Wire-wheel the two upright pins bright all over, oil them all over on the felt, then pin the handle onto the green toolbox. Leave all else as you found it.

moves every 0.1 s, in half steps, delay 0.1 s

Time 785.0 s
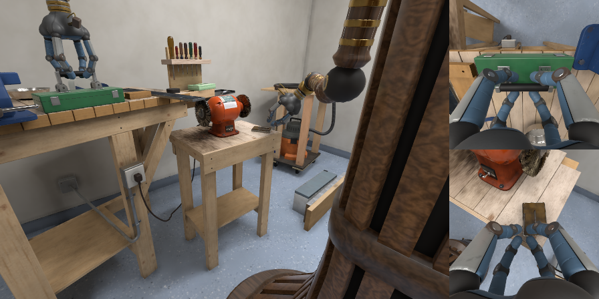C522 R567571530441576526578546543020t500480679i520500678m500519679r481500679e588511409 L372503446499600500511500401041t500531678i530500678m500470678r470500678e404441346

hold
hold
Lm500499500
L501496498i501500500e499492507
L501486498e496486507
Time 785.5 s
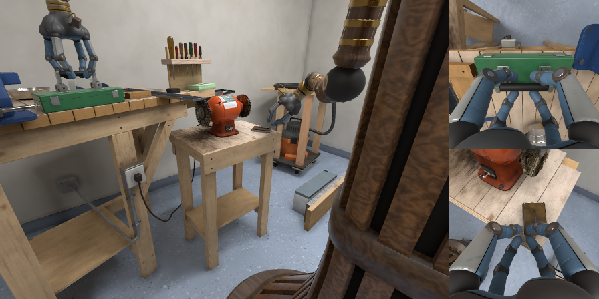C522 R567571530441576526578546543020t500480679i520500678m500519679r481500679e588511409 L372503446499600500511500401043t500531679i531500679m500469679r469500679e404441346

L501476498
L502464501
L508460512
L518466534
L530480560
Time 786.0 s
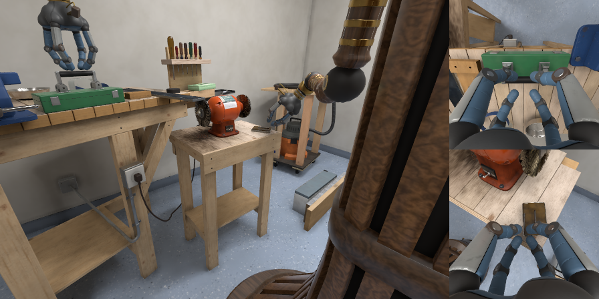C522 R567571530441576526578546543020t500480679i520500678m500519679r481500679e588511409 L372496448499600500511500401043t500532679i532500679m500468678r469500679e403437347

L541492585
L548500601500500500500e541468606
L550502608e553462613
L548500601e561466610
L539500578e557472590
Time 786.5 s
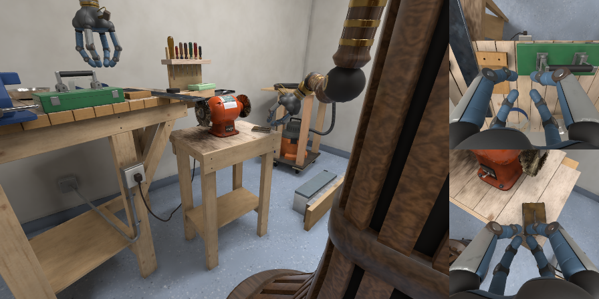C522 R567571530441576526578546543020t500480679i520500678m500519679r481500679e589511409 L384495475501600499511499401043t500531679i532500679m500468679r469500679e412429371

L525500550502498501500
L512498520
hold
hold
L500500494
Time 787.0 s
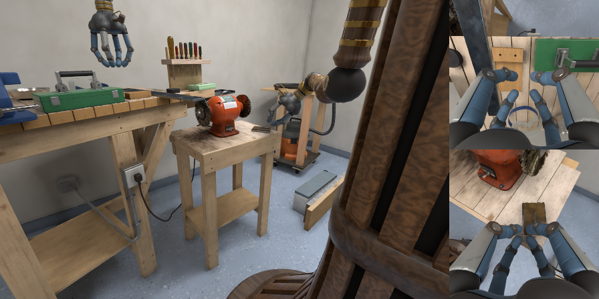C522 R567571530441576526578546543020t500480679i520500678m500519679r481500679e589511409 L389495485500600499512499401043t500531679i532500679m500468679r469500679e421425385

hold
hold
L498498496
hold
hold
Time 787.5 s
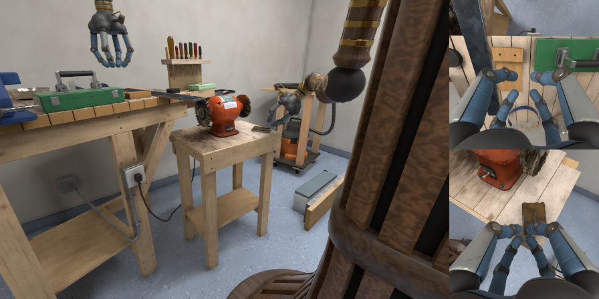C522 R567571530441576526578546543020t500480679i520500678m500519679r481500679e589511409 L388495485500600500512500401043t500531679i532500679m500468679r469500679e421425385

hold
hold
hold
hold
hold
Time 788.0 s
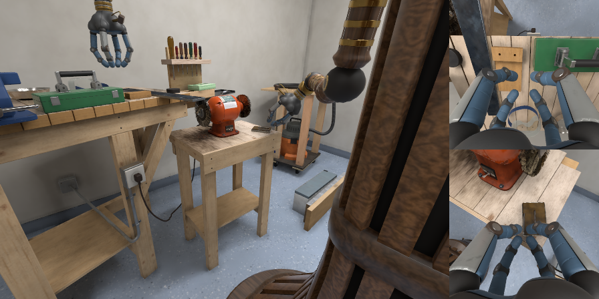C522 R567571530441576526578546543020t500480679i520500678m500519679r481500679e589511409 L388495485500600500512500401043t500531679i532500679m500468679r469500679e421425385

hold
hold
hold
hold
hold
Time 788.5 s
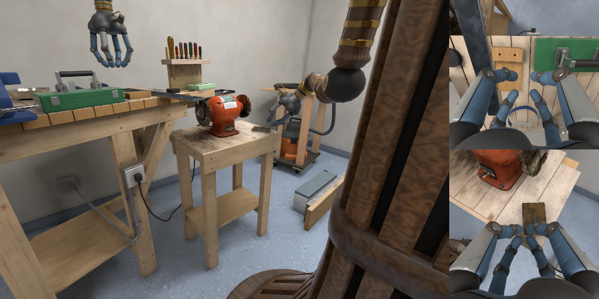C522 R567571530441576526578546543020t500480679i520500678m500519679r481500679e589511409 L388495485500600500512500401043t500531679i532500679m500468679r469500679e421425385

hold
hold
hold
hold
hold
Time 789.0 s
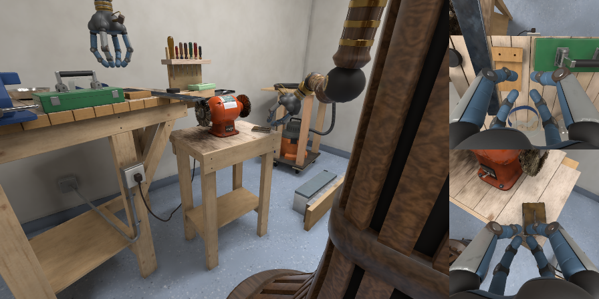C522 R567571530441576526578546543020t500480679i520500678m500519679r481500679e589511409 L388495485500600500512500401043t500531679i532500679m500468679r469500679e421425385

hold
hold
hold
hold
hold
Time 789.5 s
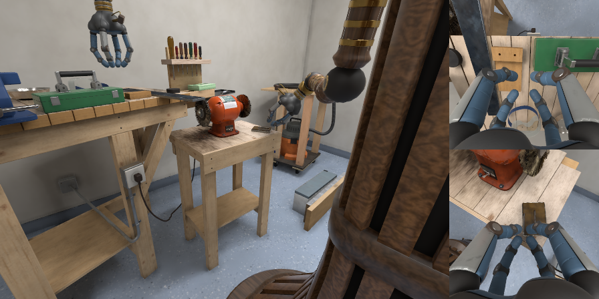C522 R567571530441576526578546543020t500480679i520500678m500519679r481500679e589511409 L388495485500600500512500401043t500531679i532500679m500468679r469500679e421425385

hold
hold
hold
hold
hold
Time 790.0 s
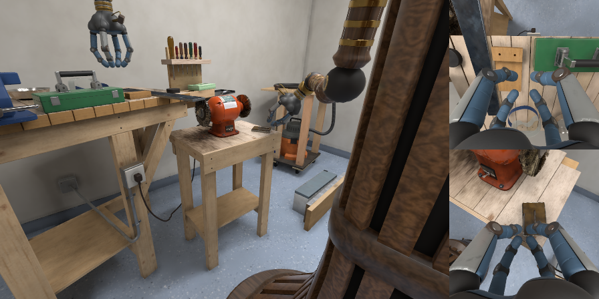C522 R567571530441576526578546543020t500480679i520500678m500519679r481500679e589511409 L388495485500600500512500401043t500531679i532500679m500468679r469500679e421425385

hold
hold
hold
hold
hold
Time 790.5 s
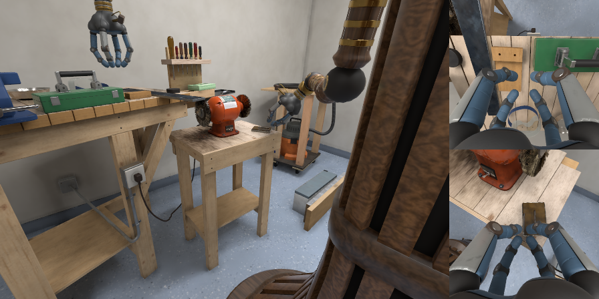C522 R567571530441576526578546543020t500480679i520500678m500519679r481500679e589511409 L388495485500600500512500401043t500531679i532500679m500468679r469500679e421425385

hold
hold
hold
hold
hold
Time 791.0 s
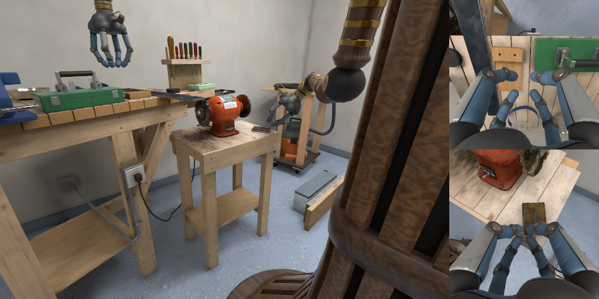C522 R567571530441576526578546543020t500480679i520500678m500519679r481500679e589511409 L388495485500600500512500401043t500531679i532500679m500468679r469500679e421425385

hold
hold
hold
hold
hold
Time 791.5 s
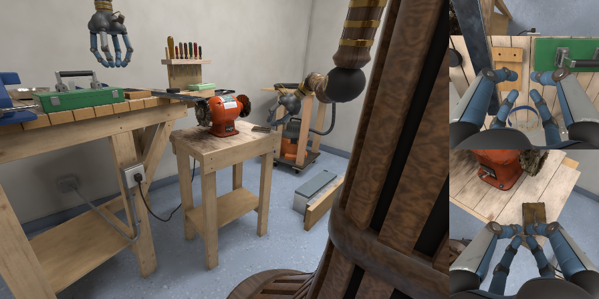C522 R567571530441576526578546543020t500480679i520500678m500519679r481500679e589511409 L388495485500600500512500401043t500531679i532500679m500468679r469500679e421425385

R490504502t500499500m500501500r498500500
R479510506500502500500
R468516510r499500500
R464520511500504500500m500501500
R471520509
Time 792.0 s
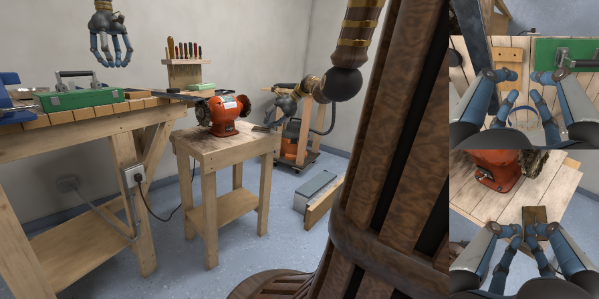C522 R561574532441576526578546542021t500479679i520500678m500520679r479500679e587511411 L388495485500600500512500401043t500531679i532500679m500468679r469500679e421425385

R482518506
R492516501
R498512499t500502500i499500500m500498500r502500500
R503506497t500503499i496500499m500496498r505500498
R503502497t500506497i492500496m499492496r509500495
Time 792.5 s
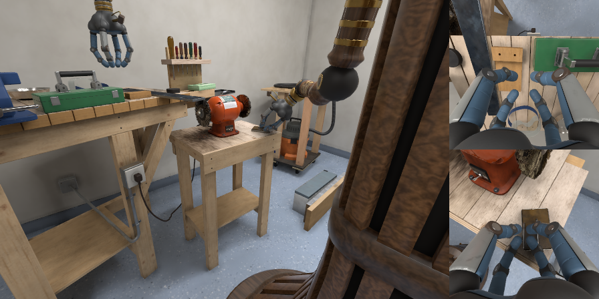C522 R558579534441576527579546541019t500480679i520500678m501519678r480500679e585510412 L388495485500600500512500401043t500531679i532500679m500468679r469500679e421425385

Rt500506497i492500496m499492496r509500495
Rt500499501i502500502m499502502r498500502
Rt500498502i503500503m500504503r496500503
Rt500501502i501500503m500501503r498500503
Ri497500501m500498502r503500501
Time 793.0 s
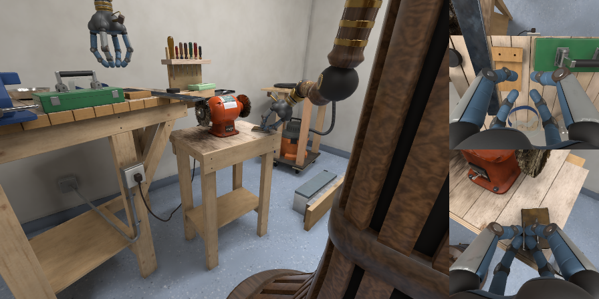C522 R558579534441576527579546541013t500482678i517500678m500516677r484500678e585510412 L388495485500600500512500401043t500531679i532500679m500468679r469500679e421425385

Rt500505500i495500500m500497501
Rt500505500i495500500m500496500r505500500
Rt500505500i495500500m500495500r505500500
Rt500505500i494500500m500495500r505500500
Rt500506499i493500499m500494499r506500499
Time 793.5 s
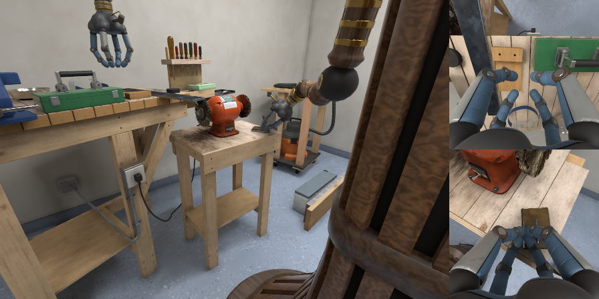C522 R558579534441576527579546541004t500488680i512500680m500512680r487500680e585510412 L388495485500600500512500401043t500531679i532500679m500468679r469500679e421425385

Rt500503498i495500497m500496498r504500498
R503498497t500507497i491500495m500492496r508500496
R507498495i491500495m500492496r509500496
R512498492t500507497m500492496r508500496
R518498491
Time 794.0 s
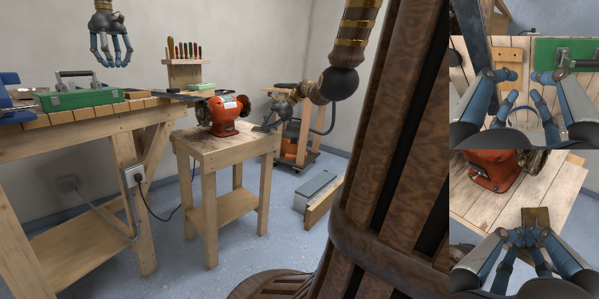C522 R559579533441576527579546541001t500489680i511500681m500510680r489500680e586510412 L388495485500600500512500401043t500531679i532500679m500468679r469500679e421425385

R519500493m501493496r507499496 L501498496
R518500491t500505496
R518498491i492501495m501494496r506499496
R516498493t500505497i492501496
R510498495t500502498i496501497m502498498r502498498
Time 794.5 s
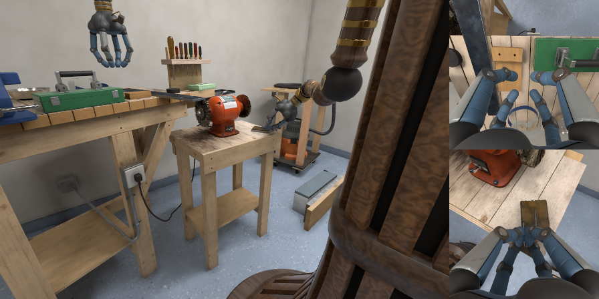C522 R564579532441576527579546541002t500489680i511500680m500510680r489500680e587511411 L388495485500600500512500401043t500531679i532500679m500468679r469500679e421425385

Rt500495499i504500498m502506499r494498499
Rt500491499i509500499m502511500r490498500
Rt500491499i509500499m502510500r490498500
Rt500494500r493500500
Rt500498500m500503500
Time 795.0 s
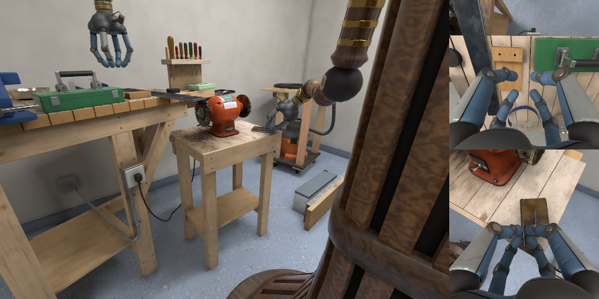C522 R565579531441576527579546541020t500480678i519500679m502520679r480498679e587511411 L388495485500600500512500401043t500531679i532500679m500468679r469500679e421425385

R500498497i501500500r500501500
Rm499500500
Rm499499500
Rt500501500
Ri499500500m499499500r501501500
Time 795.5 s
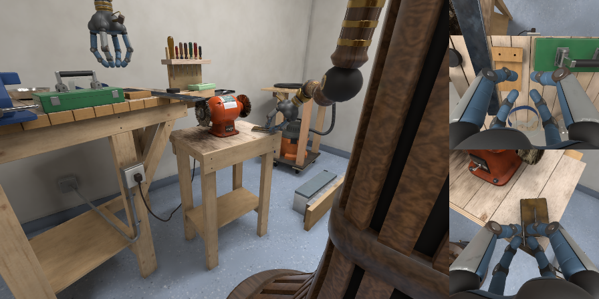C522 R565579531441576527579546541022t500479679i521500679m501521679r479499679e587511411 L388495485500600500512500401043t500531679i532500679m500468679r469500679e421425385

Rm499499500
hold
hold
hold
hold
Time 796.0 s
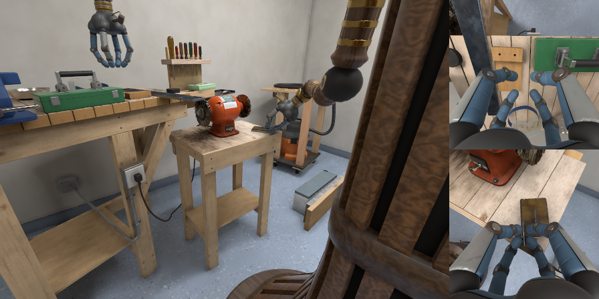C522 R565579531441576527579546541020t500480679i520500679m500520679r480500679e587511411 L388495485500600500512500401043t500531679i532500679m500468679r469500679e421425385

R497496497
hold
hold
hold
hold
